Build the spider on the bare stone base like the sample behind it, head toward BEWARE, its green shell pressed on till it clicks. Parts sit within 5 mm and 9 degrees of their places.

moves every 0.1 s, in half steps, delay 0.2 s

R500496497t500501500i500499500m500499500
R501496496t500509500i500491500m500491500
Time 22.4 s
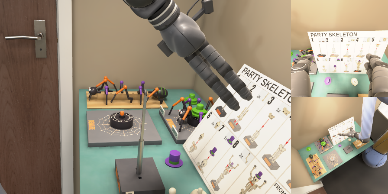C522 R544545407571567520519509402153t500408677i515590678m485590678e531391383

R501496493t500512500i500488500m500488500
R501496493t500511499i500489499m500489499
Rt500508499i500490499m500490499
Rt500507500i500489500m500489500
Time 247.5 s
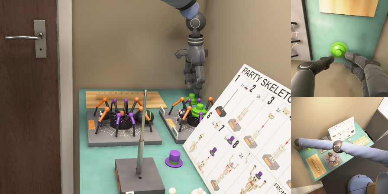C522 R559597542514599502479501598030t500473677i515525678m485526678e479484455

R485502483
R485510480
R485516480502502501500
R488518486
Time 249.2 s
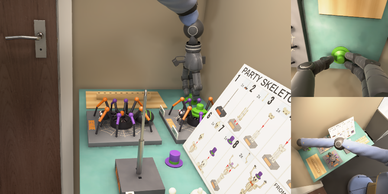C522 R557604540513599503480500598030t500473677i515525678m485526678e486484450

hold
hold
Rt500506500i500495500m500495500
hold
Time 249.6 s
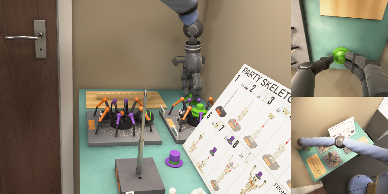C522 R557603539513599503480500598030t500473677i515525678m485526678e488483448

Rt500506500i500495500m500495500
Rt500506500i500495500m500495500
Rt500506500i500495500m500495500
Rt500506500i500495500m500495500
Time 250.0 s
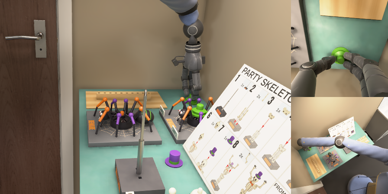C522 R557603539513599503480500598021t500478677i515521678m485522678e488483448

Rt500500499i500495500m500500499
Ri500495500m500500499
Ri500495500
Rt500503499i500499499m500498499
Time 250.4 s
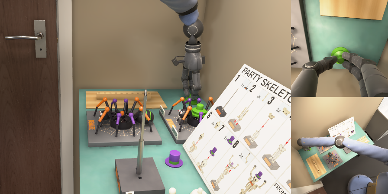C522 R557603539513599503480500598013t500482677i515516678m485520679e488483448

Rt500509497i500497498m500495498
Rt500512496i500495497m500492498
hold
hold
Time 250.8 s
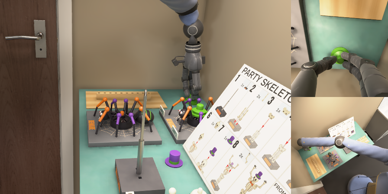C522 R557603539513599503480500598012t500482676i515513678m485520678e488483448

R494492495i500495498m500491497
R494488495
R495482493i500494498
R495478493m500490497
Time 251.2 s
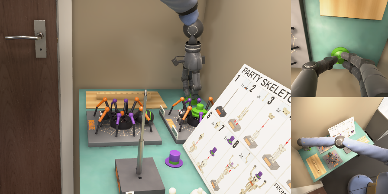C522 R557603539513599503480500598010t500484676i515513677m485520678e488483448

R497474495t500510496
R495474496
R495478496m500490496
R494484495m500489496
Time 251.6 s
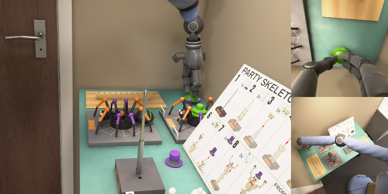C522 R557599539513599503480500598010t500484676i515512677m485519678e490479446

Rt500511496
Ri500494498
R495496496
hold
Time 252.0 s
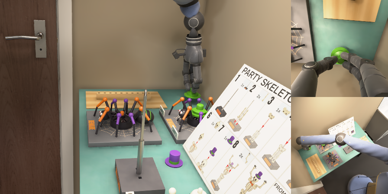C522 R556596539513599503480500598010t500484676i515512677m485519678e491477445

Rm500488496
Rt500512495
R497496498
hold
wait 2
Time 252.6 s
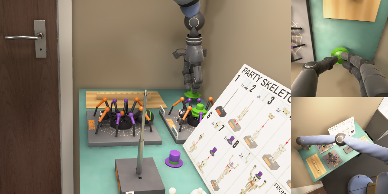C522 R557596539513599503480500598009t500484676i515512677m485519678e491477446

R497486495501500498500
R494474495
R492458491
R484448485
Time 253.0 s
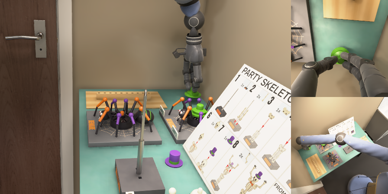C522 R557595539514599503480500598009t500484676i515512677m485519678e492476445

R471446469499498502500
R454450454
R441462439502496501500
R432474431502496501500
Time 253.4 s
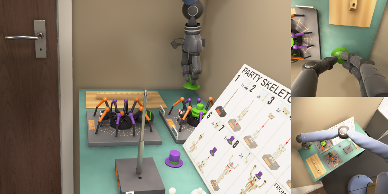C522 R552585534514599503479500598009t500484676i515512677m485519678e500467436

R429482429500496503500
R424488428500494503500
R424490425500494503500m500487495
R425488424500494503500
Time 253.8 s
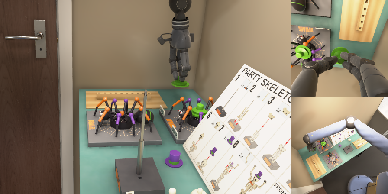C522 R538580520514599505476498597009t500484676i515512677m485519678e514459415

R427488425499494502500e524488440
R425488427499496502500e519488446
R425488427500496503500e519496444
R425492424500494503500e518502441
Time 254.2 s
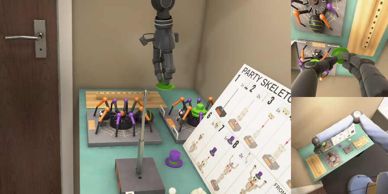C522 R522578503514599507472497596009t500484676i515512677m485519678e522456398

R425488427500494503500e514496450
R425490427499494502500
R427492428499494502500
R429498429
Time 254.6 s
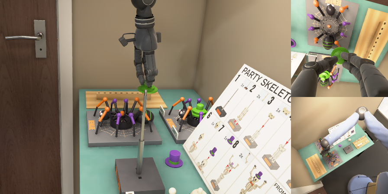C522 R506576487513599509468496595009t500484676i515512677m485519678e526454384

R438512439499498502500e507512468
R450524451499498502500e504514478
R466532469499498502500
R480534484
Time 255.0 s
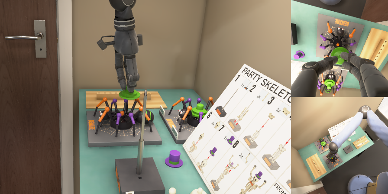C522 R492577472513599510465495594009t500484676i515512677m485519678e528455375

R491528493
R495522496
R496516499
R497510500
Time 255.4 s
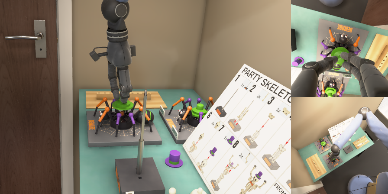C522 R489584469512599509465496593009t500484676i515512677m485519678e528459374

R497506500
R497502500
R497500500
hold
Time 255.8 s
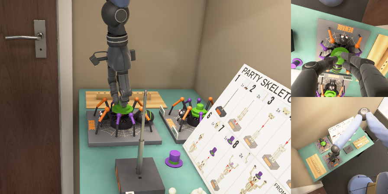C522 R489587469512599509465496593009t500484676i515512677m485519678e528462375

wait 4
Ri500495498m500486494
hold
hold
hold
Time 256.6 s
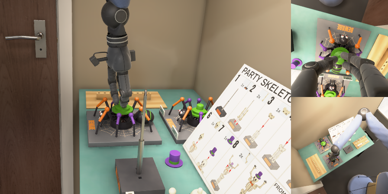C522 R489588469512599509465496593009t500484676i515512677m485519678e528462375

hold
R499498502
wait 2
R497496500
hold
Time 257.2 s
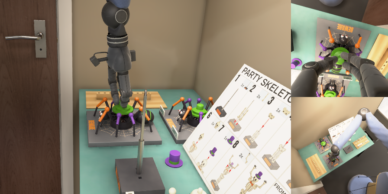C522 R489588469512599509465496593009t500484676i515512677m485519677e528462375

hold
R497502500
R496506499
R496506499
R497506500
R497506500
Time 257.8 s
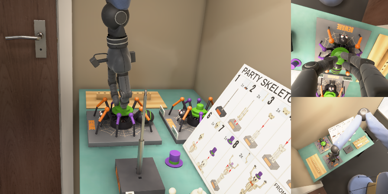C522 R489589469512599509465496593009t500484676i515512677m485519677e528463375

R497506500
R497506500
R498504499
hold
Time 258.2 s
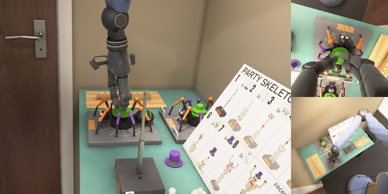C522 R489591469512599509465496593009t500484676i515512677m485519677e528464376

R497498500
hold
hold
R497502500
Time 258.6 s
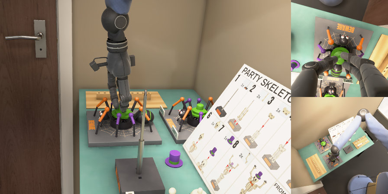C522 R489592469512599509465496593009t500484676i515512677m485519677e528464376

R497508500
R498510499
R498516499
R498520499
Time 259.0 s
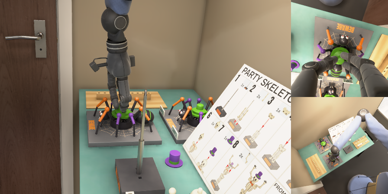C522 R489592469512599509465496593009t500484676i515512677m485519677e528465376

R498524499i500493498m500490497
hold
R498522499
hold
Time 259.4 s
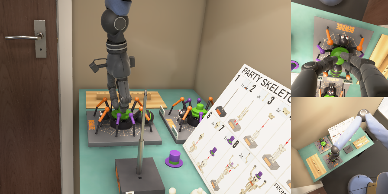C522 R489592470512599510465495593009t500484676i515511676m485519677e528466376

hold
R498514499
R498508499
R498502499
R498496499
R498494499
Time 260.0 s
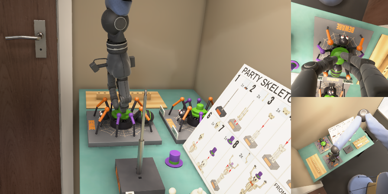C522 R489592469512599509465495593009t500484676i515511676m485519677e528466376

hold
hold
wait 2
R497494500
hold
